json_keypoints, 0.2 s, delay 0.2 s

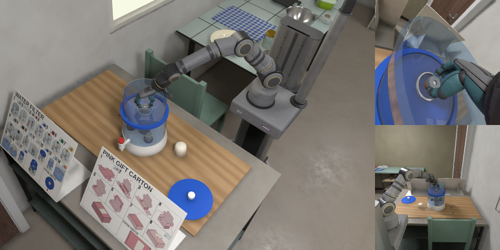R 543 -344 233, 1 0 -100, 70 -71 1, 26, tips 13 20 104, 20 58 105, 5 58 105. Base. Camera 1317 350 1317, -57 -34 -75, -61 78 11
{"arm": {"points": [541.5, -344.3, 352.8, 526.4, -328.0, 232.6, 558.6, -360.5, 232.9], "thumb": [13.1, 19.5, 104.1], "index": [20.4, 57.9, 105.1], "middle": [5.1, 57.9, 104.8]}, "base": [0.0, 0.0, 0.000]}

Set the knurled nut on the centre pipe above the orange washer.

{"arm": {"points": [540.9, -344.2, 351.0, 534.9, -331.2, 231.0, 549.3, -357.6, 231.1], "thumb": [14.1, 35.5, 100.1], "index": [19.4, 49.9, 103.1], "middle": [5.1, 50.9, 102.8]}, "base": [0.1, 0.0, 0.000]}
